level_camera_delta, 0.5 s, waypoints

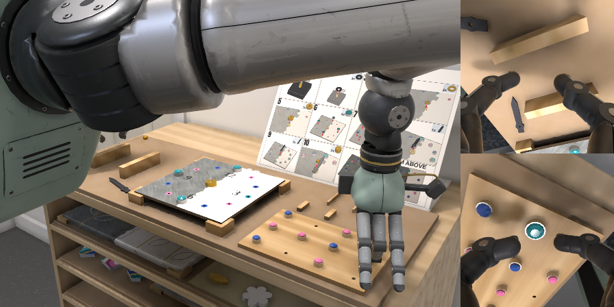R 219 421 644, 0 100 0, -11 0 -99, 29, tips 0 -24 129, 23 101 131, 0 23 130, -23 102 129. L -297 373 1095, 0 100 0, 88 0 48, 33, tips 0 26 145, 23 -101 131, 0 -25 147, -23 -102 129. Base. Camera 465, 0 36 93, 100 1 0

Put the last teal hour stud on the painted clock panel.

R498526502500500500501t500500501i500502498m500500500r500499501 L500500500500500500499t500500500i500497497m500500500r500499500 B500500500
